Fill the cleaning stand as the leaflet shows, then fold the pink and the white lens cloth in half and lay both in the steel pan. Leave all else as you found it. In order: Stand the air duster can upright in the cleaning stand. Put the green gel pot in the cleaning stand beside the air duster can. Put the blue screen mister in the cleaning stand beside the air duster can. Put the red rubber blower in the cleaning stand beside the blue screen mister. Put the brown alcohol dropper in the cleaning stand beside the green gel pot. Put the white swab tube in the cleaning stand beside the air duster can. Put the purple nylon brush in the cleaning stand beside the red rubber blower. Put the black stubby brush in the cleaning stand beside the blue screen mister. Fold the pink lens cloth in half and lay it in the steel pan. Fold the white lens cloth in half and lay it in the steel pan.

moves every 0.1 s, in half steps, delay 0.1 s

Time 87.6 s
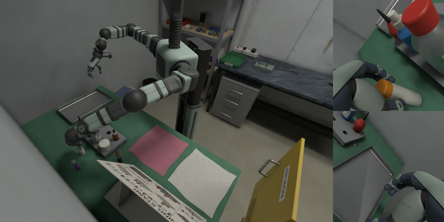C543 R382653500500600500438500422055t513506604i520573605m506573605r491533556e438601573 L392683372500600500579500438032t513481604i520437605m505437605r492466555e473604372

Lt500498500
Lt501491498i500505499m500504499r500500499
Lt500500501i500502500m500502501r500501500
Lt500501500m500500501r500500501
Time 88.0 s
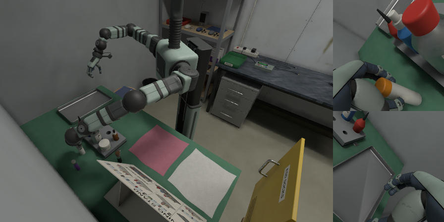C543 R382653500500600500438500422055t513506604i520573605m506573605r491533556e438601573 L392683372500600500579500438023t513476603i520441605m505441604r492466555e473604372

Lt500495499i500503499m500502499r500500499
Lt501483495i499509498m500508497r500500498
Lt500502501i500500501m500501501r500499500
Lt500500501i500501500m500500501r500500501
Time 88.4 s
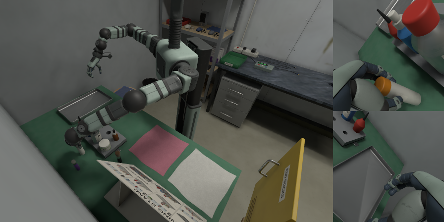C543 R382653500500600500438500422055t513506604i520573605m506573605r491533556e438601573 L392683372500600500579500438019t513474603i520442605m505444604r492466554e473604372

Lt501491498i499506499m500503499r500500499
Lt502486495i499507498m500506497r500500497
Lt502487495
Lt502481493i499510497m500508497r500500498
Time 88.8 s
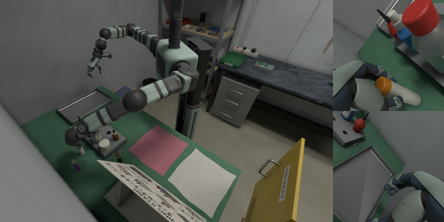C543 R382653500500600500438500422055t513506604i520573605m506573605r491533556e438601573 L392683372500600500579500438018t513474603i520442605m505444604r492466553e473604372

Lt501488496i499507498m500505498r500500498
Lt501487496i499509498m500506498r500500498
L504494502r500500498
L504480502t501486496r500500498
